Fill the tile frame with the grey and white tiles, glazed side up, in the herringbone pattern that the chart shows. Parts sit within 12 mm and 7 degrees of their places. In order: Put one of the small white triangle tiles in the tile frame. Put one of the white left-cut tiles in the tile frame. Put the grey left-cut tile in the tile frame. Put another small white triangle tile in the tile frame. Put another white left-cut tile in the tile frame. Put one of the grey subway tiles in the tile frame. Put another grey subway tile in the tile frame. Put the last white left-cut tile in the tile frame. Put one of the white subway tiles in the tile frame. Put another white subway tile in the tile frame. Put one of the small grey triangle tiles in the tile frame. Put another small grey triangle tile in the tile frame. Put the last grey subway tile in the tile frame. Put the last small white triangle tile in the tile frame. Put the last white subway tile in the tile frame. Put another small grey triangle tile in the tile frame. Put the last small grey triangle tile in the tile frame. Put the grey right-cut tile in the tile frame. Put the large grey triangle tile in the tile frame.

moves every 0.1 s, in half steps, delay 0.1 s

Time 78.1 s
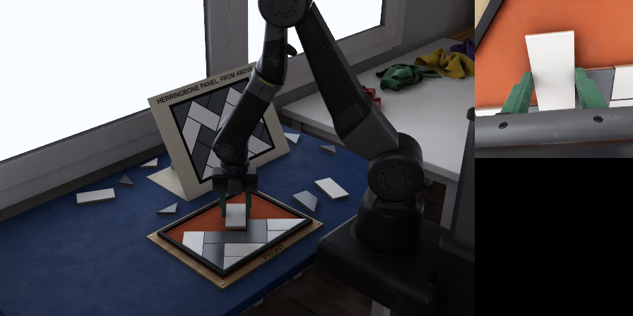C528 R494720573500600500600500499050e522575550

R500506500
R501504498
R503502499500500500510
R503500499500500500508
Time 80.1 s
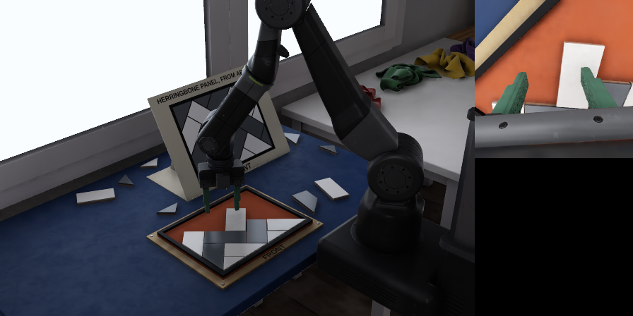C528 R483717577500600500598500521064e520576551

R386498546500436500500
R385498548500434500500
R386498546500432500500
R386498546502432501500
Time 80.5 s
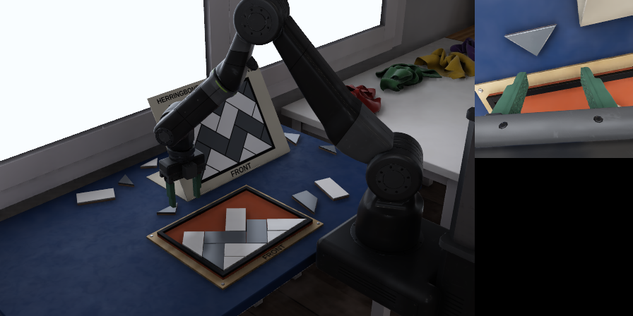C528 R458716588501600500576500565064e510586556

R386500546501432503500
R386500546499434502500
R385502548499434502500
R385504548501432503500
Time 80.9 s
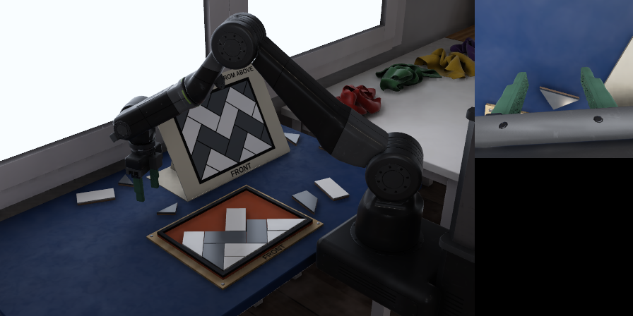C528 R432717598501600499534500594064e498600561

R389506546501434503500
R397506541502440501500
R410506536502450501500
R440504524501464503500
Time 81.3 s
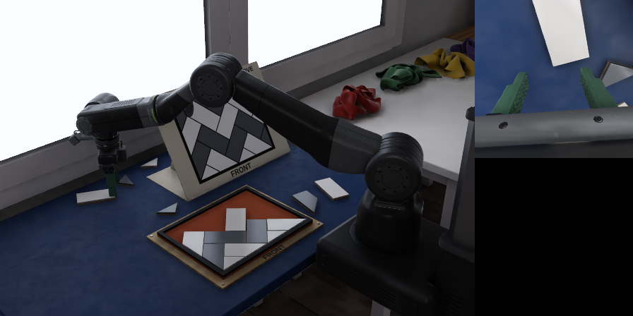C528 R408719608501600500487500599064e486624566

R465502515501478503500
R484496506501490503500
R496498502
hold
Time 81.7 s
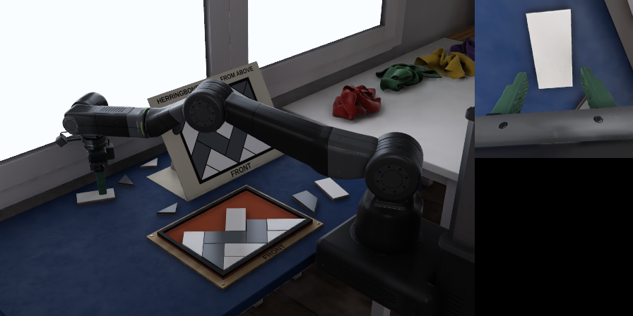C528 R401719611501600500472500596064e481640568

hold
R497502498
R492506494
R492514494
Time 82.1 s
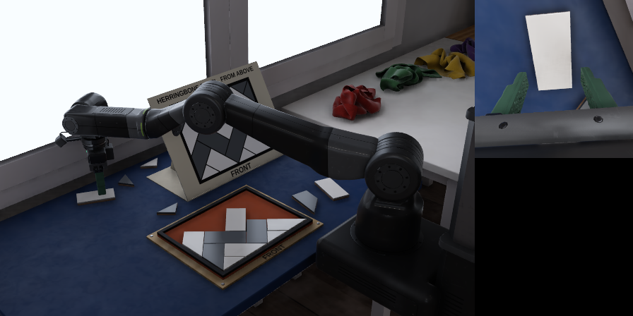C528 R400720610500600500473500596064e481641568

R494518498
R498520499
R501518498
R503512499
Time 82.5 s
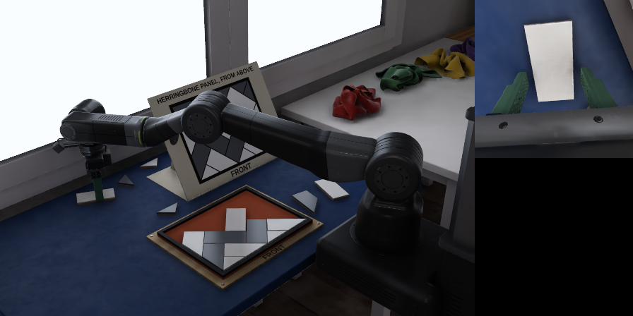C528 R399724610500600500473500596064e480648568

R503504499500500500481
hold
R503498499
hold
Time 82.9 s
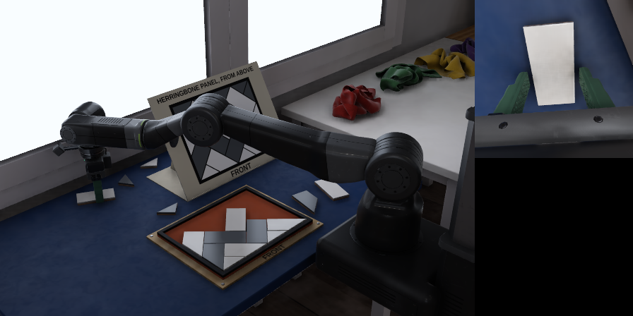C528 R398726610500600500473500596051e479649568

hold
hold
R503498499500500500494
R504490501
R508478498
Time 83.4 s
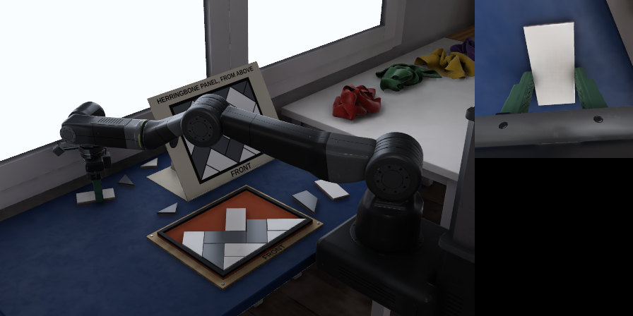C528 R398726610501600500473500596050e479650568

R522460489501502503500
R539448478501504503500
R564454466500506500500
R582470457498508499500
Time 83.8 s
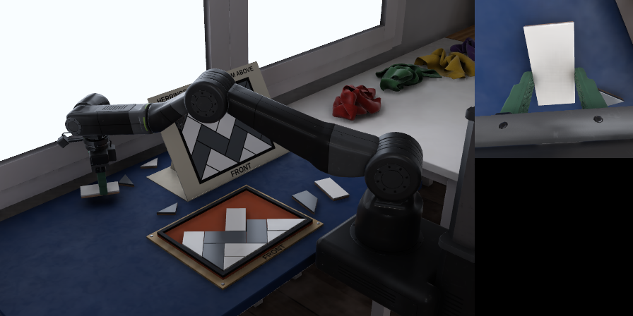C528 R404717607499600500475499597050e482634567

R598482448500510500500
R610492442501512498500
R615498438499512497500
R618498437498512499500
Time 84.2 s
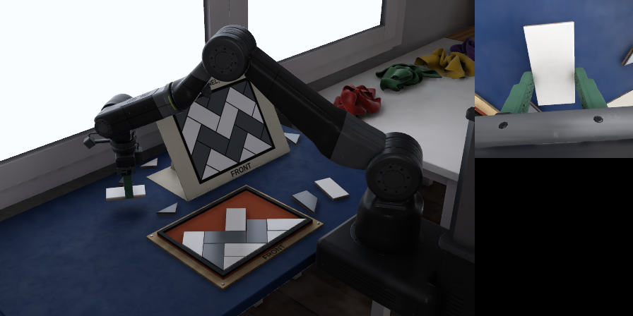C528 R426715595499600501483499598050e493607561

R619500438498512499500
R618500437499512497500
R616504436499512497500
R615510438500512500500
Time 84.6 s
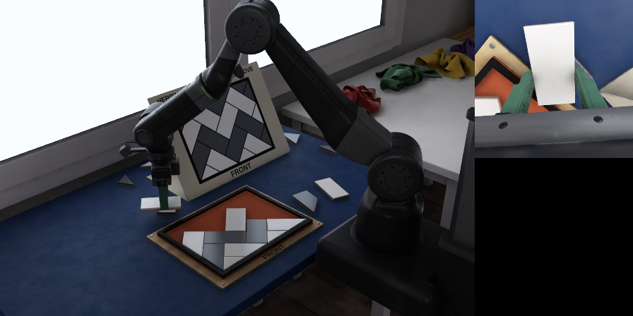C528 R451715581500600500492500600050e505590553

R609512443500510500500
R597510450498510499500
R572508462498508499500
R546506475
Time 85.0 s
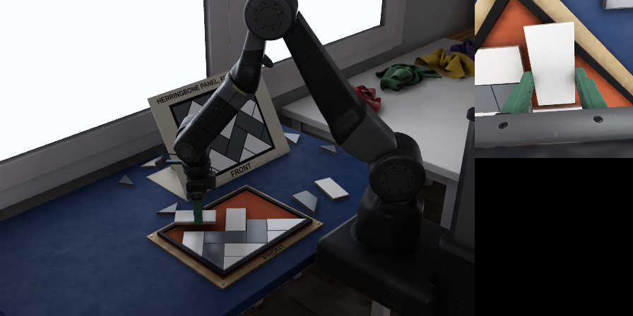C528 R473718569500600500500500600050e514580547

R522502489
R509498497
hold
R502498501500502500500
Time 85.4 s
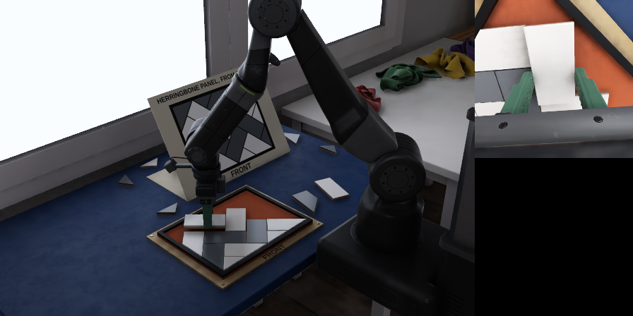C528 R477719567500600500501500600050e516579545

hold
R502498501500500500500
R503498499
R500502500
R498506499
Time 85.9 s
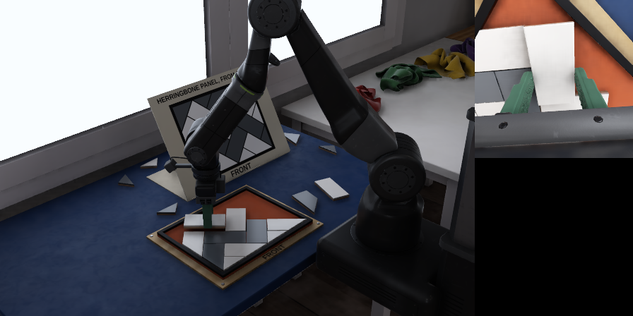C528 R477719567500600500501500600050e516579545

R497508501
R498508499
R503506499
R506504499
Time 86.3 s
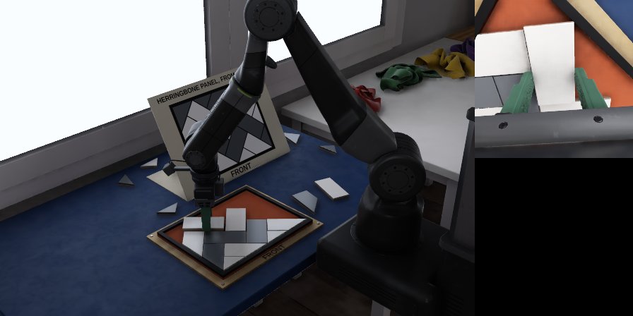C528 R476721567500600500501500600050e514580545

R506504499500500500510
R503502499500500500508
R503498499
hold
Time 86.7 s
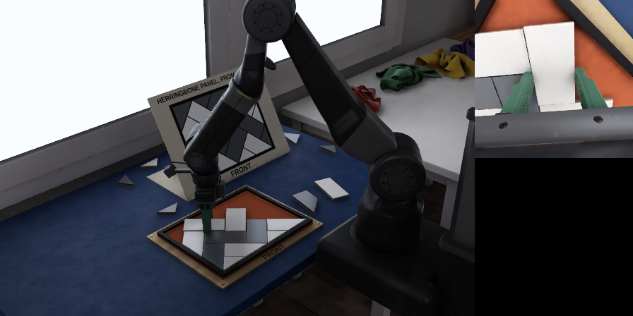C528 R476722566500600500501500600050e514581545

hold
hold
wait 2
R502494501
R501488503500498500490
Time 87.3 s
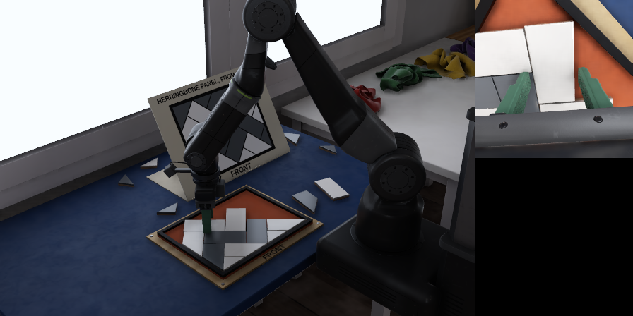C528 R477721566500600500501500600058e514581545

R490482510500490500500
R477478523500478500500
R460482538500464500500
R445490549500452500500
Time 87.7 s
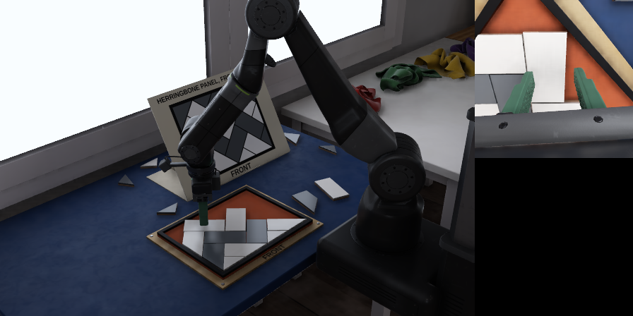C528 R473718570500600500489500599048e515580547

R436498558500444500500
R432504560499440502500
R437508557501446503500
R447508549502454501500
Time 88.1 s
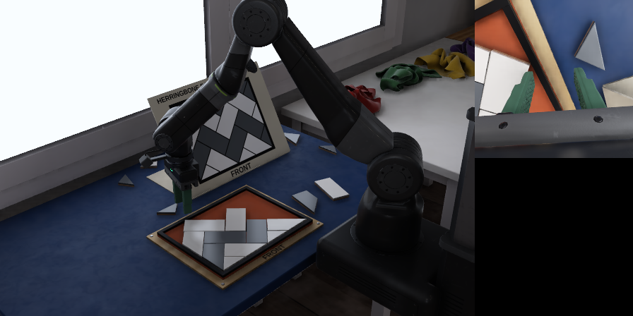C528 R458718583500600499449501586048e509586553

R465504534502466501500
R478502521502480501500
R492500509500490500500
hold
